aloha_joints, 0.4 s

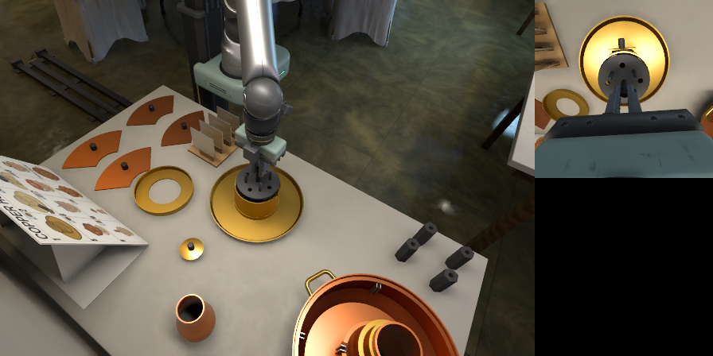R joints 52 30 5 100 -3 51 44, 389 -389 845, -1 1 -100, 100 0 -1, 11. Torso joints 408. Base. Camera 660 -803 1456, -31 53 -79, 82 57 6
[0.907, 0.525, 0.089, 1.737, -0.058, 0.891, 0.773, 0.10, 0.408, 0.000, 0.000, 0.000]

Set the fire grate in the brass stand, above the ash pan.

[0.904, 0.545, 0.085, 1.747, -0.058, 0.860, 0.773, 0.00, 0.408, 0.000, 0.000, 0.000]
